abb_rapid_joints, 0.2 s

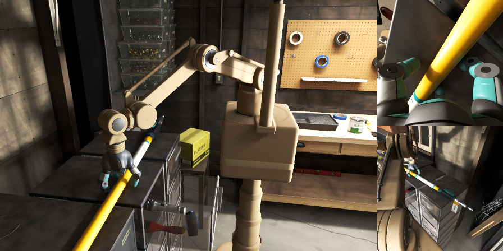R joints -52 71 118 0 90 48, 487 584 1246, 0 0 -100, 100 6 0, 79, tips 0 -50 119, 43 25 119, -43 25 119. Torso joints 510. Camera 106 1333 1767, 17 -91 -37, -98 -18 -1
MoveAbsJ [-52.0,71.2,118.2,-0.1,89.8,48.4], vmax, fine, tool0;
g_MoveTo 79.2;
Set_thumb [0.0,-50.3,119.5];
Set_index [43.0,24.8,119.4];
Set_middle [-43.2,25.0,119.4];
Set_torso [509.9];

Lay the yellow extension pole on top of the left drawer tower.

g_MoveTo 75.6;
Set_thumb [0.0,-47.3,119.5];
Set_index [40.0,22.8,119.4];
Set_middle [-40.3,23.0,119.4];
